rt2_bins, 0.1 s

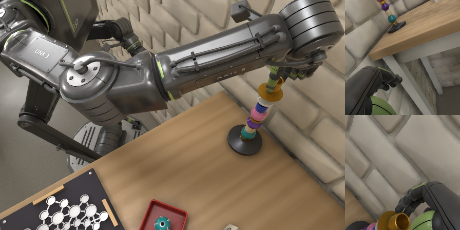R 620 -237 1167, -1 -1 -100, 55 84 -2, 27, tips 15 25 125, 24 67 125, 6 66 125, -10 40 66, -21 39 59. L 289 -7 862, 16 -28 -95, -87 41 -27, 96, tips 15 12 123, 21 -106 124, 4 -106 125, -13 -107 122, -28 -104 102. Base. Camera 434 -613 1553, -6 56 -83, 99 11 1

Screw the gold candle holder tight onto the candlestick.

0 128 128 127 128 128 132 188 128 128 128 128 126 128 127 129 128 128 128 128 128 128 128 128 128 128 128 128 128 0 128 128 128 128 128 128 128 128 128 128 128 128 128 128 128 128 128 128
